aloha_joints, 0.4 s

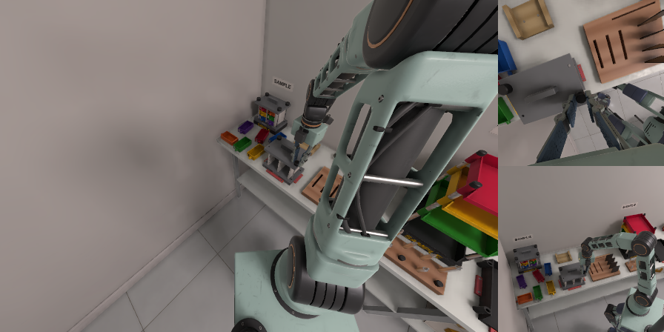R joints 13 16 0 117 -1 47 -140, 428 -94 136, -1 -1 -100, -79 -61 1, 22. Torso joints 339. Base. Camera -4 131 647, 63 -3 -78, -6 -100 0
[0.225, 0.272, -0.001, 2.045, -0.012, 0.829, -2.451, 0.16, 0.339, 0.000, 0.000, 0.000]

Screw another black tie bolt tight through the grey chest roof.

[0.096, 0.277, -0.142, 2.046, 0.035, 0.823, -1.584, 0.00, 0.339, 0.000, 0.000, 0.000]
